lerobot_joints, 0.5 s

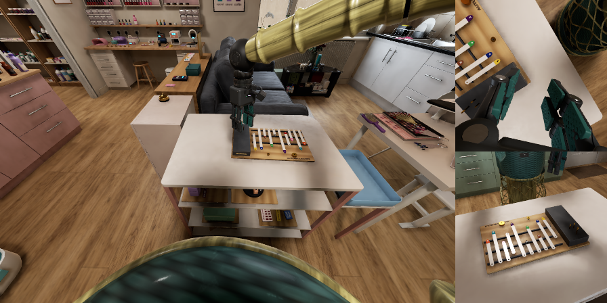R joints 136 11 55 101 -43 -71 13, 637 93 230, -6 -7 -100, -79 62 1, 46. Torso joints 466. Camera 129 20 577, 69 18 -70, 26 -97 0
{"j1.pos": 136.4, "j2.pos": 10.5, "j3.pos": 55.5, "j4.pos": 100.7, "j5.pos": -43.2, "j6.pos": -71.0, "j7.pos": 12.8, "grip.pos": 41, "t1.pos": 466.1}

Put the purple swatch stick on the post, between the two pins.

{"j1.pos": 128.2, "j2.pos": 15.1, "j3.pos": 57.8, "j4.pos": 96.7, "j5.pos": -59.0, "j6.pos": -78.2, "j7.pos": -34.5, "grip.pos": 27, "t1.pos": 464.4}
